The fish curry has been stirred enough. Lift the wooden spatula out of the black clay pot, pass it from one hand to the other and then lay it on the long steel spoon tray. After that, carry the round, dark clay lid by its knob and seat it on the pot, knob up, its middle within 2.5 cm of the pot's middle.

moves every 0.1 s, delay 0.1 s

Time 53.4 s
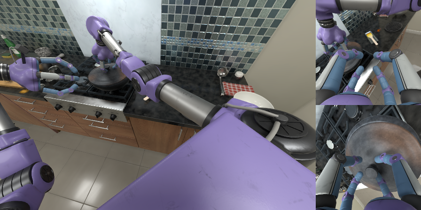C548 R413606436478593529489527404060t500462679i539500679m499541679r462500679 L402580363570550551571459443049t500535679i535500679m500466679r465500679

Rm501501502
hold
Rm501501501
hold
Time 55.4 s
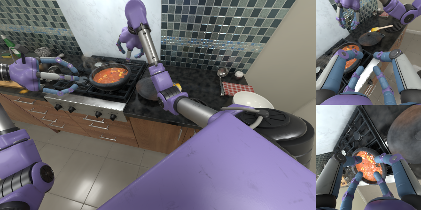C549 R457584434468585541485538409057t500462679i539500679m500538679r462500679 L402580363570550551571459443049t500535679i535500679m500466679r465500679

hold
hold
hold
hold
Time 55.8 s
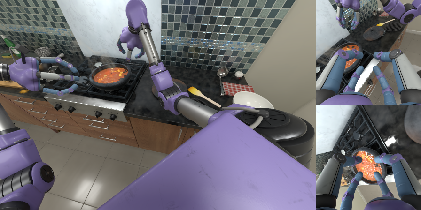C549 R457584435467585540486538409057t500462679i539500679m500538679r462500679 L402580363570550551571459443049t500535679i535500679m500466679r465500679

R500501500
R500502500
hold
hold
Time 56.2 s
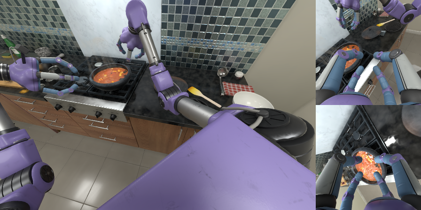C549 R457585435467585540486538409057t500462679i539500679m500538679r462500679 L402580363570550551571459443049t500535679i535500679m500466679r465500679

hold
R513506500499502499500
R527512501497504498500
R539518502495505498500
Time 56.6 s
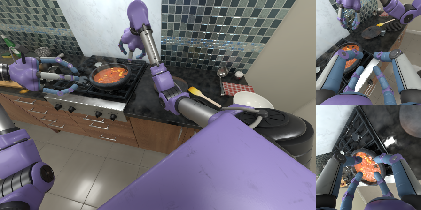C549 R462587435470587540484537408057t500462679i539500679m500538679r462500679 L402580363570550551571459443049t500535679i535500679m500466679r465500679

R544521503494505497500
R548522503493505497500
R549523502493506497500
R550523502493506497500
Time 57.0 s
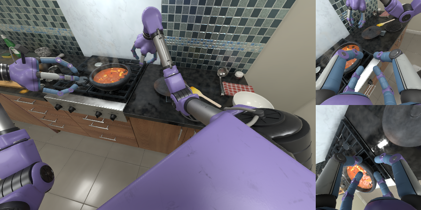C549 R482597435476591534477529407057t500462679i539500679m500538679r462500679 L402580363570550551571459443049t500535679i535500679m500466679r465500679

R550523503493506496500
R549525503493506496500
R548527503493506497500
R547529502493505497500
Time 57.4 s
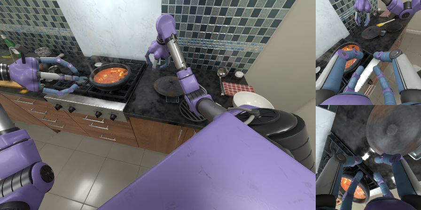C549 R503607436483595527470521407057t500462679i539500679m500538679r462500679 L402580363570550551571459443049t500535679i535500679m500466679r465500679

R545531502493505497500
R542533502494505497500
R539533502495505497500
R534530502496504498500
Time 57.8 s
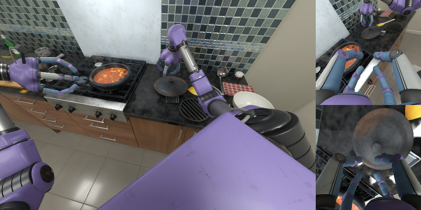C549 R522621437489597519464514408057t500462679i539500679m500538679r462500679 L402580363570550551571459443049t500535679i535500679m500466679r465500679

R527523502496503498500
R516513501498502499500
hold
hold
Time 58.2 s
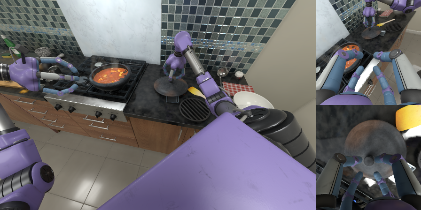C549 R529628437491598516462512408057t500462679i539500679m500538679r462500679 L402580363570550551571459443049t500535679i535500679m500466679r465500679

hold
hold
hold
hold
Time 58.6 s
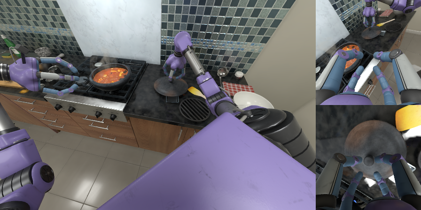C549 R529628437491598517462512408057t500462679i539500679m500538679r462500679 L402580363570550551571459443049t500535679i535500679m500466679r465500679

hold
hold
R499509501
R499519503
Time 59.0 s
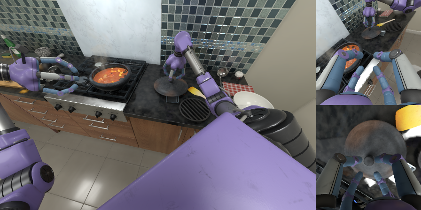C548 R529629437491598517462512408057t500462679i539500679m500538679r462500679 L402580363570550551571459443049t500535679i535500679m500466679r465500679

R499524503
R499522502
R500519500
R500514500500500500500
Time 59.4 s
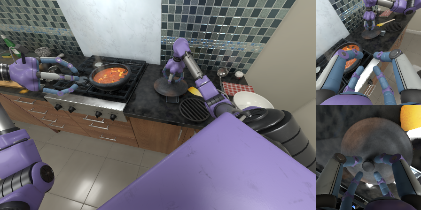C549 R529638438491598516462512408057t500462679i539500679m500538679r462500679 L402580363570550551571459443049t500535679i535500679m500466679r465500679

R500508500
hold
R500500500
hold
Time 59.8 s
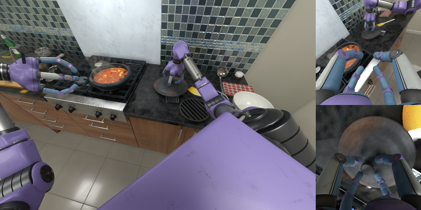C549 R529640438491598516462512408057t500462679i539500679m500538679r462500679 L402580363570550551571459443049t500535679i535500679m500466679r465500679

Rt500504500i495500500m500495500r505500500
hold
Rt500504500i495500500m500495500
Rt500504500i495500500m500495500r505500500
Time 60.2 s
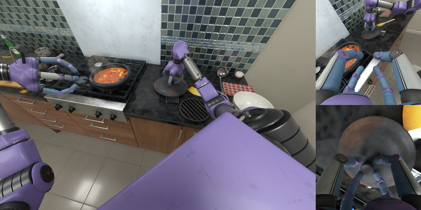C549 R529640438491598516462512408049t500466679i534500679m500534679r466500679 L402580363570550551571459443049t500535679i535500679m500466679r465500679

Rt500504500i495500500m500495500r505500500
Rt500504500i495500500m500495500r505500500
Rt500504500i495500500m500495500r505500500
Rt500499500i495500500m500495500r500500499
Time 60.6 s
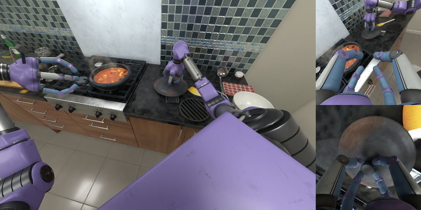C549 R529640438491598516462512408039t500469679i529500679m500528679r470500679 L402580363570550551571459443049t500535679i535500679m500466679r465500679

Rt500499500i495500500m500495500
Rt500503499i496500498m500496498r505500498
Rt500510496i489500494m500489494r514500495
Rt500513495i485500492m500485492r519500493
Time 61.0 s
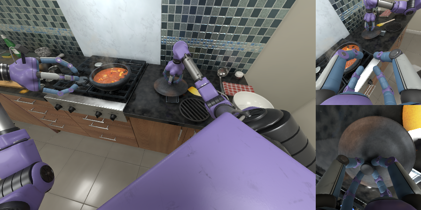C549 R529640438491598516462512408036t500470679i526500679m500525679r470500679 L402580363570550551571459443049t500535679i535500679m500466679r465500679

Rt500511495
hold
Rt500511494i484499491m500483491r518500491
Rt500513494i481499490m500481490r520500490
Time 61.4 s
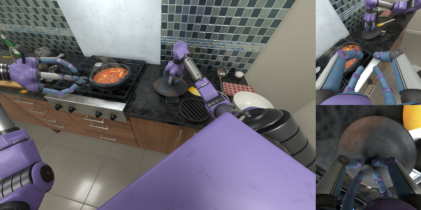C549 R529640438491598517462512408034t500471678i525500678m500525678r472500679 L402580363570550551571459443049t500535679i535500679m500466679r465500679

Rt500514493i480499488m500479488r523500488
Ri480499489m499480489
hold
Rr522499489
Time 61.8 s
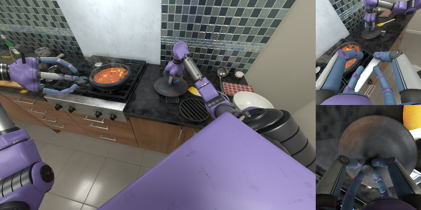C549 R529640438491598517461512408033t500472678i525500678m501525678r472501678 L402580363570550551571459443049t500535679i535500679m500466679r465500679

R500498500t500509496i487500494m499486493r516499493
hold
Rm498486493
R500498500r516499492
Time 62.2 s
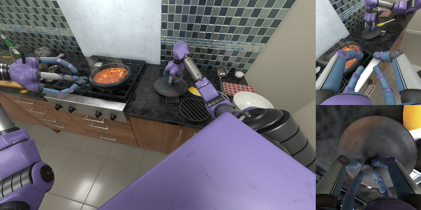C549 R529640438491598517462512408034t500471678i525500678m501525678r472501678 L402580363570550551571459443049t500535679i535500679m500466679r465500679

hold
R501494500
R502488500
R506480502t500511495i484500492m498484492r519499491
